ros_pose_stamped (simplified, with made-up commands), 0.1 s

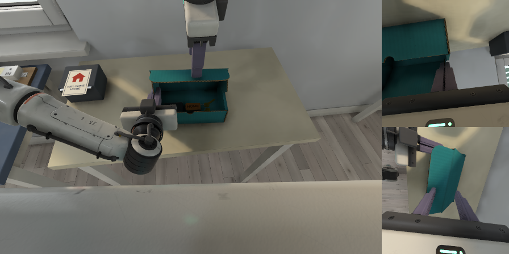R 486 -20 219, 22 1 -98, 97 7 22, 55. L 498 98 96, 93 4 -37, -4 100 0, 2. Base. Head -1 60. Camera 135 -1 507, 50 -1 -87, -2 -100 0
right_pose: {position: {x: 0.4859, y: -0.0201, z: 0.2187}, orientation: {x: 0.679, y: 0.726, z: 0.077, w: 0.078}}
right_gripper: {position: 0.0554}
left_pose: {position: {x: 0.4976, y: 0.0981, z: 0.0956}, orientation: {x: -0.018, y: 0.827, z: 0.010, w: 0.561}}
left_gripper: {position: 0.0023}
base: {forward: 0.0000, left: 0.0000, turn_left: 0.000}
head: {pan: -0.021, tilt: 1.052}

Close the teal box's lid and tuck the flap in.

right_pose: {position: {x: 0.4888, y: -0.0151, z: 0.1858}, orientation: {x: 0.683, y: 0.726, z: 0.057, w: 0.053}}
right_gripper: {position: 0.0556}
left_pose: {position: {x: 0.4976, y: 0.0971, z: 0.0953}, orientation: {x: -0.014, y: 0.834, z: 0.017, w: 0.551}}
left_gripper: {position: 0.0001}
head: {pan: -0.022, tilt: 1.051}
